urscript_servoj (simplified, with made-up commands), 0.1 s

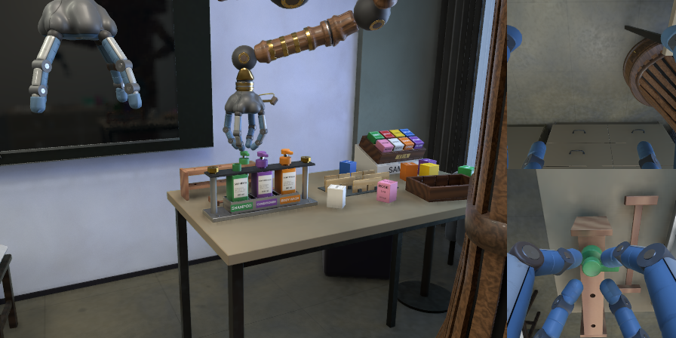R joints 60 57 -101 77 59 -74 -71, 676 -406 158, 0 0 -100, -12 99 0, 38, tips 0 -29 179, 29 0 179, 0 29 179, -29 0 179. L joints -50 57 86 104 -58 -101 48, 651 265 360, 0 0 -100, 13 -99 0, 195, tips 0 110 179, 110 0 179, 0 -110 179, -110 0 179. Torso joints 652. Base. Camera -4 834 418, 45 -86 -24, -89 -46 0
right: servoj([1.0416, 0.9915, -1.7590, 1.3509, 1.0236, -1.2905, -1.2471])
right: rq_move(206)
right: set_thumb([0.000, -0.029, 0.179])
right: set_index([0.029, 0.000, 0.179])
right: set_middle([0.000, 0.029, 0.179])
right: set_ring([-0.029, 0.000, 0.179])
left: servoj([-0.8763, 0.9974, 1.5061, 1.8203, -1.0150, -1.7569, 0.8296])
left: rq_move(0)
left: set_thumb([0.000, 0.110, 0.179])
left: set_index([0.110, 0.000, 0.179])
left: set_middle([0.000, -0.110, 0.179])
left: set_ring([-0.110, 0.000, 0.179])
set_torso([0.652])
set_base([0.000, 0.000, 0.0000])

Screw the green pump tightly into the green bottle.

right: servoj([1.0208, 0.9784, -1.7593, 1.3221, 1.0093, -1.2773, -1.2396])
right: rq_move(205)
right: set_ring([-0.030, 0.000, 0.179])
set_base([0.000, 0.000, 0.0005])
